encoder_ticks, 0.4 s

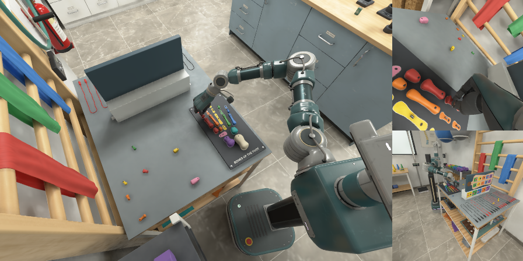R joints 86 116 -105 101 116 -41 -56, 310 -547 842, 4 -9 -100, 92 38 0, 0, tips 15 40 125, 17 52 126, 7 44 74, -10 40 66, -21 39 60. Torso joints 638. Base. Camera 427 19 1692, -7 -48 -88, -98 18 -2
3026,3373,852,3196,3367,1578,1407,0,15,40,125,17,52,126,7,44,74,-10,40,66,-21,39,60,638,0,0,2048

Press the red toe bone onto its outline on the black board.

3030,3367,833,3188,3373,1592,1396,0,16,52,120,19,38,120,7,44,69,-10,40,61,-21,39,56,638,0,0,2048
